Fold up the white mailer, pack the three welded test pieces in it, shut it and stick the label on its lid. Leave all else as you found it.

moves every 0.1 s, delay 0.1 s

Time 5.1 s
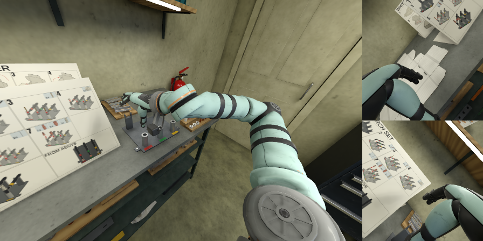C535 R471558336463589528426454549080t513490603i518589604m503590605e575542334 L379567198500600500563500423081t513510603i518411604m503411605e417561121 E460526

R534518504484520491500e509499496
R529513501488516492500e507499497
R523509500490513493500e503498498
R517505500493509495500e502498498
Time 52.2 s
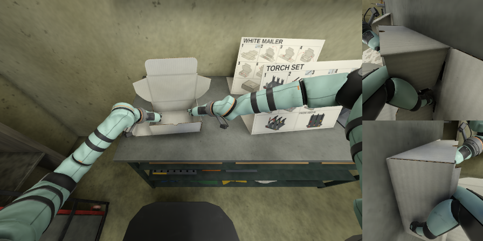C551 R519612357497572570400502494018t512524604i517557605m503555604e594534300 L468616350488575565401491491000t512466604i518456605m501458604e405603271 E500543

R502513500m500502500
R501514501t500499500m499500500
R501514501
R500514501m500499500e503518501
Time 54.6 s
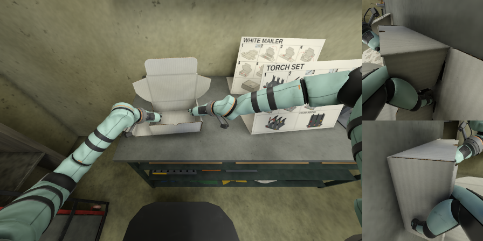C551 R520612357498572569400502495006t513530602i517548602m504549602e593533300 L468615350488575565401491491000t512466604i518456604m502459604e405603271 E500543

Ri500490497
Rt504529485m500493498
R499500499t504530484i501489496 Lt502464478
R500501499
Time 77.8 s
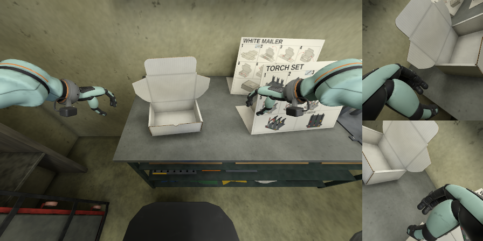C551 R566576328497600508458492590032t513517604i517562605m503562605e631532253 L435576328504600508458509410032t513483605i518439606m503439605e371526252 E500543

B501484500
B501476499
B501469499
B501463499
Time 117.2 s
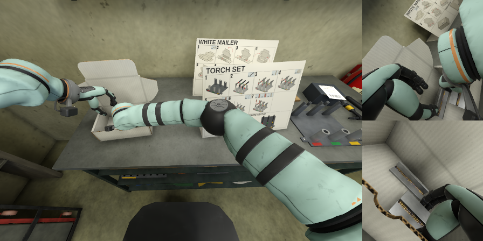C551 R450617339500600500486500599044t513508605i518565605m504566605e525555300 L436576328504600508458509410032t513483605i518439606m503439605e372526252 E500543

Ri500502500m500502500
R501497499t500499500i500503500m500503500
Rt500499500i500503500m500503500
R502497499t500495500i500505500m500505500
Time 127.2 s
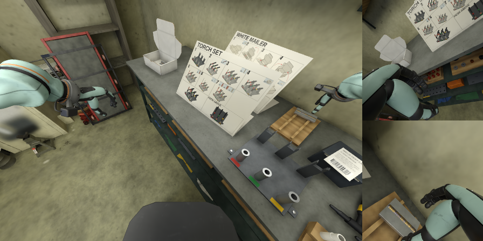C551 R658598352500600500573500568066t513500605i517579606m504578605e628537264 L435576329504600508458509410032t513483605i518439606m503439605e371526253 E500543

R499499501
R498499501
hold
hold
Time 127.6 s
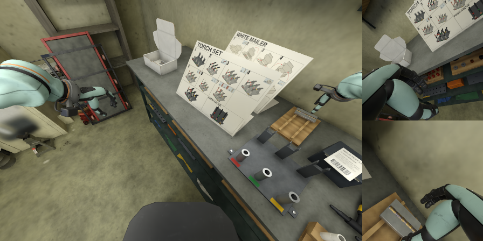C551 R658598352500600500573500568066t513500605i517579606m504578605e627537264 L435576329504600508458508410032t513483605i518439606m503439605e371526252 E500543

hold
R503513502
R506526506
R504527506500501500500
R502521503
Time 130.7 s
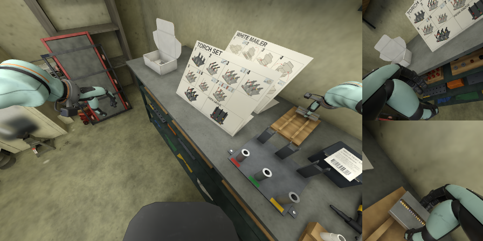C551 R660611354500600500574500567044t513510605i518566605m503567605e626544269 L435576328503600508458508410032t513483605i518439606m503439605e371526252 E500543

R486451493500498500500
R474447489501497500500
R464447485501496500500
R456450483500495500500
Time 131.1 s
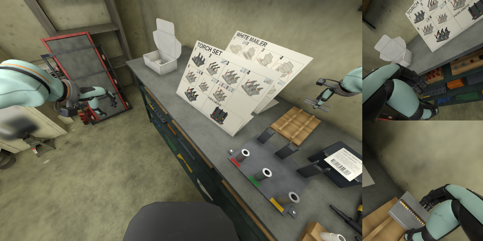C551 R652589351501600501572498570044t513509605i518566605m503566605e628535262 L435576328504600508458508410032t513483605i518439606m503439605e371526252 E500543

R449457480500495500500
R444466478501494499500
R440479477501493499500
R438490476501493500500
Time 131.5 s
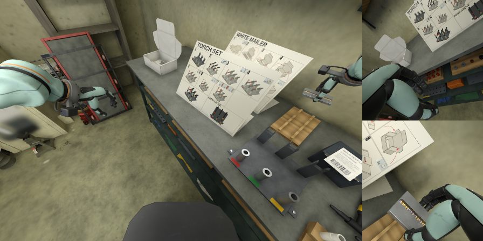C551 R630573343503600503565496576044t513509605i518566605m503566605e630526251 L435576329504600508458508410032t513483605i518439606m503439605e371526252 E500543

R436498475501492500500
R436504474500492500500
R436506475500493500500e497497510
R435507475501493500500
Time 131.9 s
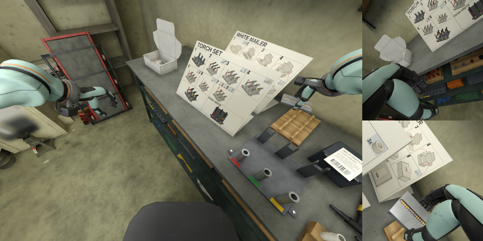C551 R603574333504600506556493582044t513509605i518566605m503566605e630525248 L435576329504600508458508410032t513483605i518439606m503439605e371526253 E500543

R435506475501492499500
R440506476500493499500
R463503485500496500500
R487500494
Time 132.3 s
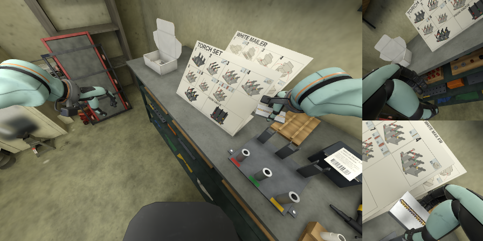C551 R577577323505600508548490587044t513509605i518566605m503566605e628524258 L436576329504600508458508410032t513483605i518439606m503439605e371526253 E500543

hold
hold
hold
hold
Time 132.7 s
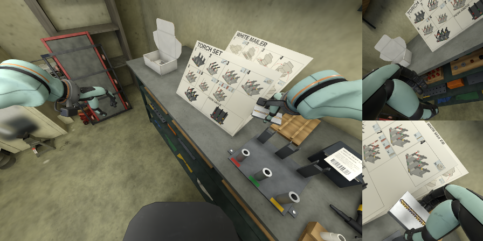C551 R576577323504600508547491588044t513509605i518566605m503566605e627525260 L435576329504600508458509410032t513483605i518439606m503439605e371526253 E500543

R499498499
R499499499
hold
hold
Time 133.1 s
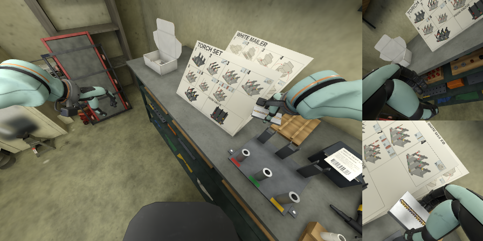C551 R576577323504600508547491588044t513509605i518566605m503566605e627525260 L435576329504600508458508410032t513483605i518439606m503439605e371526252 E500543

hold
B500501499
B502504498
B505508495
B507513492
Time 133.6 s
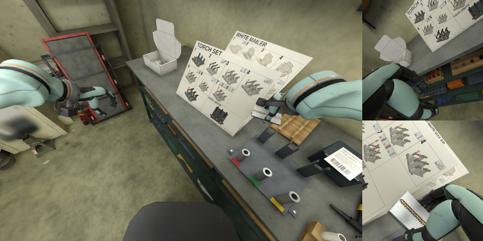C551 R576577323504600508547491588044t513509605i518566605m503566605e626525261 L435576329503600508458509410032t513483605i518439606m503439605e371526253 E500543

B509518489
B512522487
B514526484
B516530481
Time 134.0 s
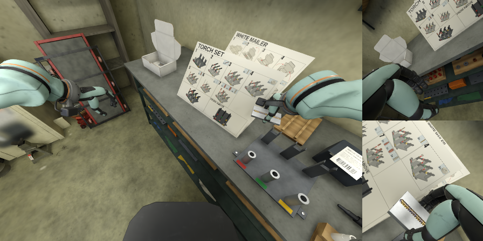C551 R576577323504600508547491588044t513509605i518566605m503566605e627525261 L435576329503600508458508410032t513483605i518439606m503439605e372526251 E500543

B518534479
B520538477
B522541475
B524544473
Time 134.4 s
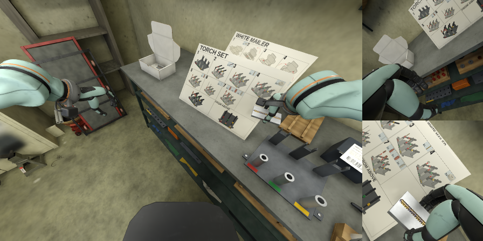C551 R576578323504600508547491588044t513509605i518566605m503566605e628525261 L435576329503600508458508410032t513483605i518439606m503439605e373526251 E500543

B527548470
B528551468
Rt501529493i498482496m501489497 B529553467
B531555466
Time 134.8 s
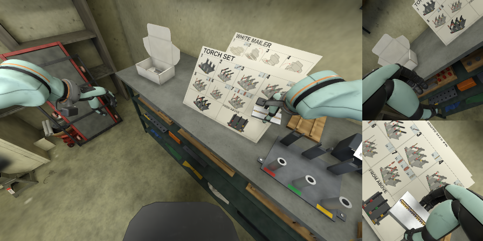C551 R576578323504600508547491588044t513509605i518566605m503566605e629525261 L435576329504600508458508410032t513483605i518439606m503439605e373526250 E500543

B533558464
B533560463
B534561462
B535562461
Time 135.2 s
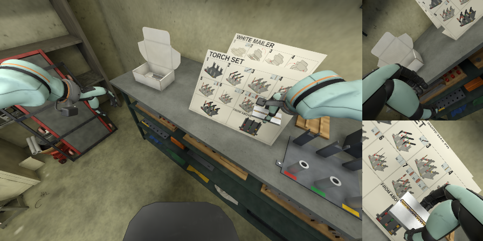C551 R576577323504600508547491588044t513509605i516566605m504566605e629525261 L435576329504600508458508410032t513483605i518439606m503439605e374526249 E500543

B536563461
B536564460
B536565460
B536565460
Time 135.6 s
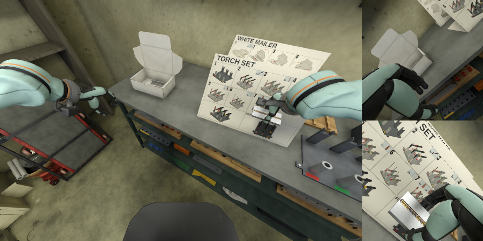C551 R576577323504600508547491588044t513509605i516566605m504566605e630525261 L435576329504600508458508410032t513483605i518439606m503439605e374526249 E500543

B536565460
B536564460
B536563461
B535561462
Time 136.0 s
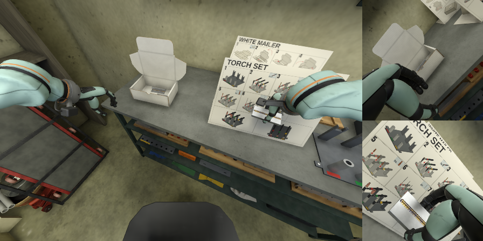C551 R576577323504600508547491588044t513509605i516566605m504566605e630525261 L436576329504600508458509410032t513483605i518439606m503439605e375526249 E500543

B534560462
B533559463
B531557465
B530555466
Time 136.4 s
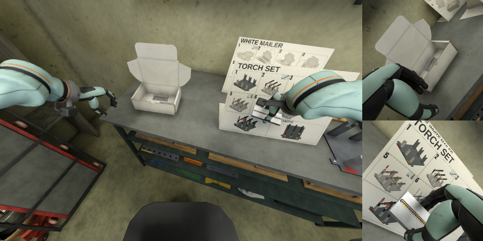C551 R576577323504600508547491588044t513509605i516566605m504566605e630525260 L436576329504600508458508410032t513483605i518439606m503439605e374526249 E500543

Rt500529494m501489498 B529552467
B527549470
B526546472
B524543473
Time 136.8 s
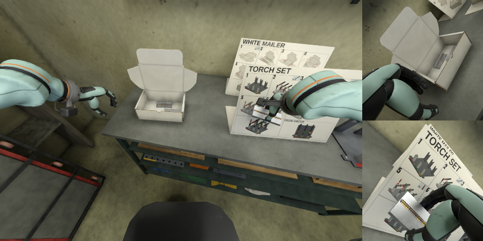C551 R576577323504600508547491588044t512509605i517566605m504566605e627525260 L436576329504600508458509410032t513483605i518439606m503439605e372526252 E500543

B522540475
B519536478
B517532480
B515529482
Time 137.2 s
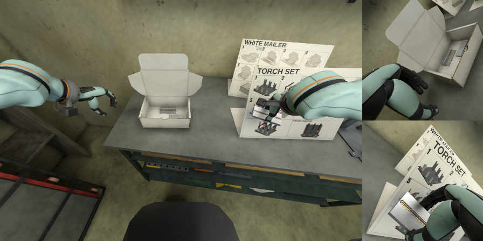C551 R576577322504600508547491588044t511509605i517566605m505566606e627525260 L436576328504600508458508410032t513483605i518439606m503439605e372526252 E500543

Rt503529493m499489497 B513525485
B511520488
B508515491
B506511493
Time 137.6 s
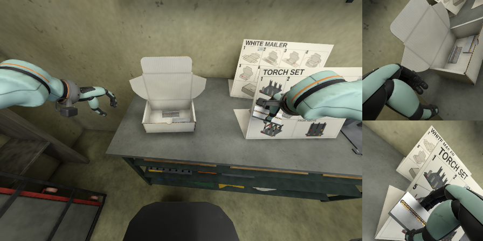C551 R576577322505600508547491588044t511509604i516566605m503566605e628525260 L436576328504600508458509410032t513483605i518439606m503439605e373526251 E500543

B504507496
hold
hold
hold
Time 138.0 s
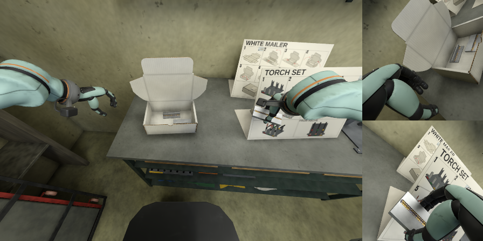C551 R576577322504600508547491588044t511509604i516566605m503566605e627525260 L436576328504600508458509410032t513483605i518439606m503439605e372526252 E500543

hold
hold
hold
hold
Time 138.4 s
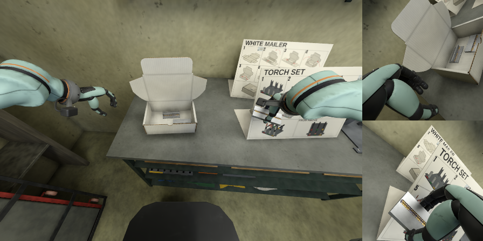C551 R576577323504600508547491588044t511509604i516566605m503566605e627525260 L435576329504600508458508410032t513483605i518439606m503439605e371526253 E500543

Rt504529494
hold
hold
R474502505499496500500
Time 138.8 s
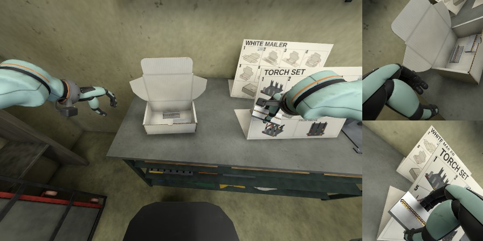C551 R576577323504600508547491588044t513509604i516566605m503566605e627525260 L435576329504600508458509410032t513483605i518439606m503439605e371526253 E500543

R447506512499492500500
R436508515499490500500
R436508514499490501500
R437508513499490501500t501529494i501483497
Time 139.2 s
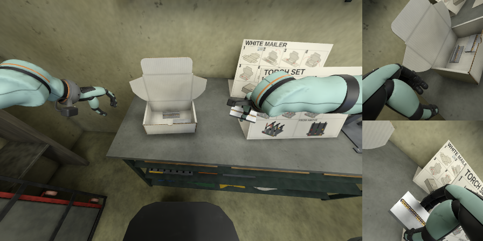C551 R558580327504600506539493592044t513509605i516566605m503566605e617527278 L435576329503600508458508410032t513483605i518439606m503439605e371526253 E500543

R438507512499490501500
R438507512499490501500
R438507512499490501500
R438507513499490501500
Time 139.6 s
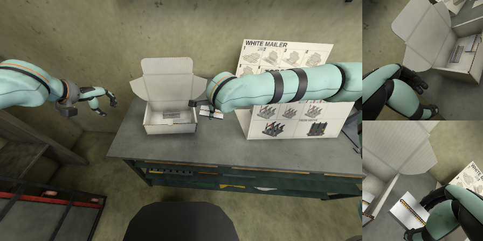C551 R531585333503600504525495597044t513509605i518566605m503566605e597531297 L436576328504600508458508410032t513483605i518439606m503439605e371526252 E500543

R438508514499490502500
R438508514499489502500
R439508513499489502500
R441509512499490502500
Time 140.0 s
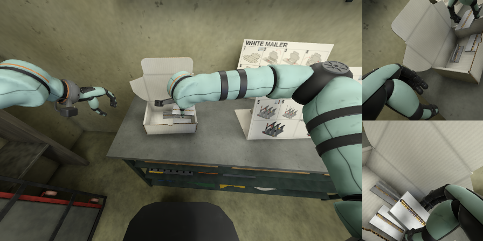C551 R503589340502600502510498599044t513509605i518566605m503566605e574537307 L436576328504600508458508410032t513483605i518439606m503439605e372526252 E500543

R444512511500491501500
R457521506500493501500
R471531500500495502500
R484535496
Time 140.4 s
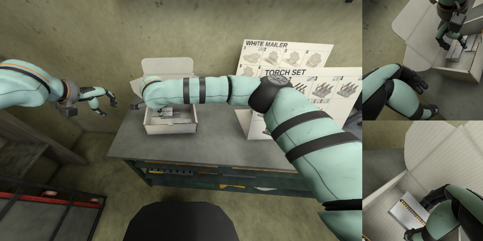C551 R480597344502600499497501600044t513509605i518566605m504566605e554545309 L436576328504600508458509410032t513483605i518439606m503439605e372526252 E500543

R494534494
R499529495
R500522497
R501514499
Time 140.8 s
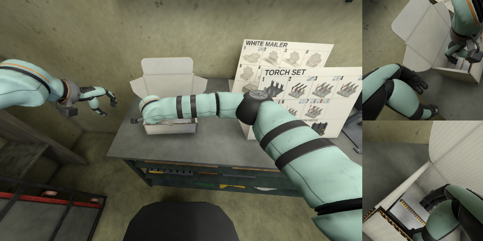C551 R474614343500600499495501600044t513509605i518566605m504566605e549555307 L436576328504600508458509410032t513483605i518439606m503439605e372526252 E500543

R501507499
R501502499
hold
Rt500529493
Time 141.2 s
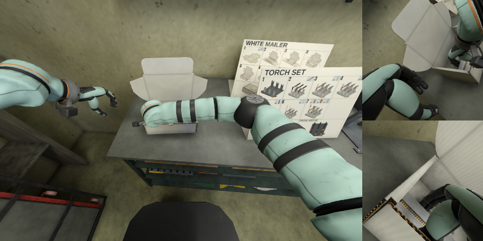C551 R474617343500600500495500600044t513509605i518566605m504566605e549558307 L436576328504600508458509410032t513483605i518439606m503439605e372526252 E500543

hold
R501499499t500522496i499487498m501492498
Rt501508500i500495500m500497500
Rt501500500i500501500m500501500
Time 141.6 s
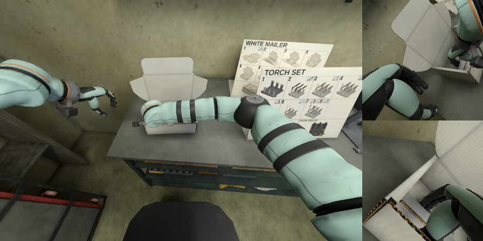C551 R474617343500600500495500600044t512509604i518566605m504566605e549558307 L436576328504600508458509410032t513483605i518439606m503439605e372526252 E500543

R502498499t501499500i500502500
Rt501499500i500503500m500502500
R501497500t501499500i500503500m500503500
Rt500496500i500506500m500506500
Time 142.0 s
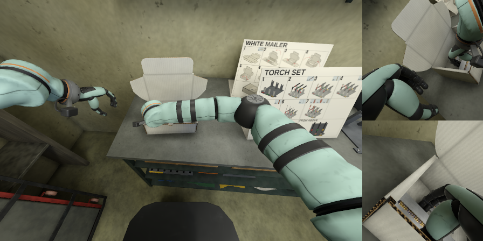C551 R475617343500600500495500600049t513506605i518568605m504568605e549558307 L436576328504600508458509410032t513483605i518439606m503439605e372526252 E500543

R501497499t500493500i500508500m500509500
R501495498t500495500
R501484498t500498500m500504500
R501472500t500501500
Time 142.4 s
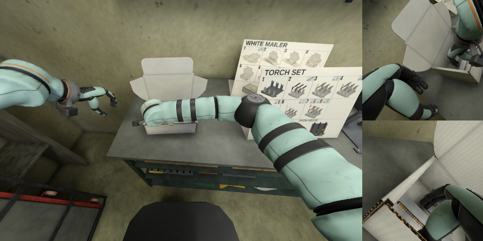C551 R475615343500600500495500600063t513500605i518576606m504576605e549558307 L436576328504600508458509410032t513483605i518439606m503439605e372526252 E500543

R504460503
R508452505501500500500
R511445506503500500500t500501500
R513441508506500500500
